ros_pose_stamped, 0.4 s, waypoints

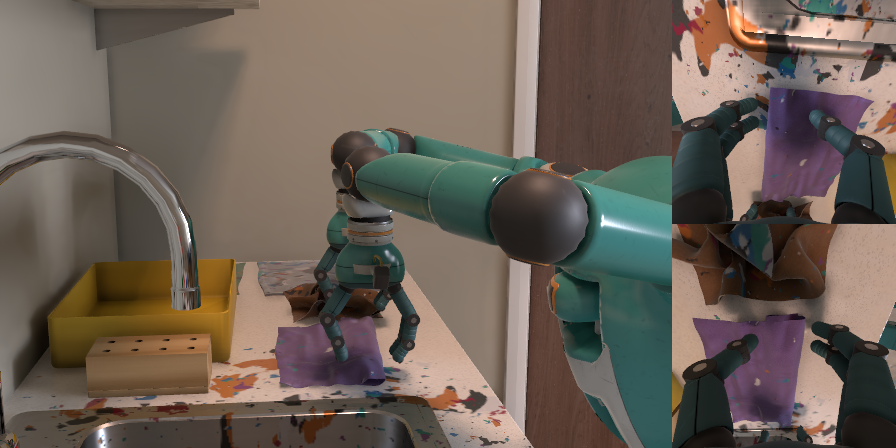R 468 -114 47, -1 1 -100, -100 -1 1, 59, tips 0 -38 146, 12 38 147, -12 38 147. L 480 117 45, 0 -1 -100, 100 0 0, 57, tips 0 37 146, 12 -37 147, -12 -36 147. Base. Camera 637 1159 412, -11 -98 -18, -99 11 -1
right_pose: {position: {x: 0.4679, y: -0.1138, z: 0.0466}, orientation: {x: -0.710, y: 0.704, z: 0.004, w: 0.000}}
right_gripper: {position: 0.0587}
right_thumb: {thumb_x: 0.0000, thumb_y: -0.0377, thumb_z: 0.1456}
right_index: {index_x: 0.0115, index_y: 0.0380, index_z: 0.1467}
right_middle: {middle_x: -0.0115, middle_y: 0.0382, middle_z: 0.1468}
left_pose: {position: {x: 0.4804, y: 0.1167, z: 0.0448}, orientation: {x: 0.709, y: 0.706, z: -0.002, w: 0.004}}
left_gripper: {position: 0.0567}
left_thumb: {thumb_x: 0.0000, thumb_y: 0.0374, thumb_z: 0.1455}
left_index: {index_x: 0.0115, index_y: -0.0366, index_z: 0.1467}
left_middle: {middle_x: -0.0115, middle_y: -0.0362, middle_z: 0.1469}
base: {forward: 0.0000, left: 0.0000, turn_left: 0.000}

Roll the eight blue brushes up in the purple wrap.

right_pose: {position: {x: 0.4668, y: -0.1130, z: 0.0279}, orientation: {x: -0.710, y: 0.704, z: 0.001, w: -0.001}}
right_gripper: {position: 0.0577}
right_thumb: {thumb_x: 0.0000, thumb_y: -0.0384, thumb_z: 0.1456}
right_index: {index_x: 0.0115, index_y: 0.0373, index_z: 0.1467}
right_middle: {middle_x: -0.0115, middle_y: 0.0375, middle_z: 0.1467}
left_pose: {position: {x: 0.4796, y: 0.1164, z: 0.0272}, orientation: {x: 0.708, y: 0.706, z: -0.004, w: -0.004}}
left_gripper: {position: 0.0468}
left_thumb: {thumb_x: 0.0000, thumb_y: 0.0316, thumb_z: 0.1451}
left_index: {index_x: 0.0115, index_y: -0.0313, index_z: 0.1463}
left_middle: {middle_x: -0.0115, middle_y: -0.0309, middle_z: 0.1464}
base: {forward: -0.0001, left: 0.0002, turn_left: 0.000}
